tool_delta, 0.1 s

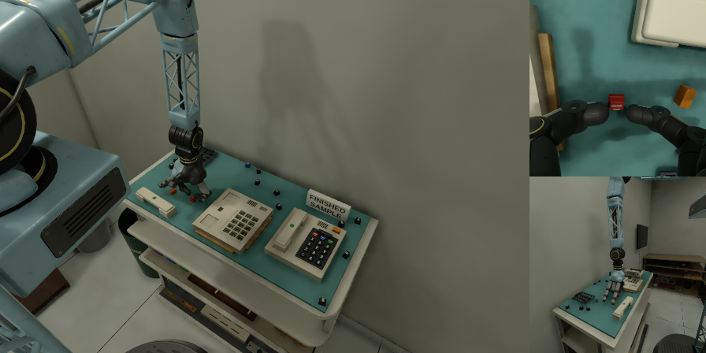R -243 860 823, -6 100 2, -86 -6 51, 18, tips 0 -22 158, 30 123 159, 0 19 160, -30 123 159. Base. Camera 896, 2 68 74, 100 -3 0

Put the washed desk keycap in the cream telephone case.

R500500506500500500499t500500500i500502498m500500500r500502498 B500500500
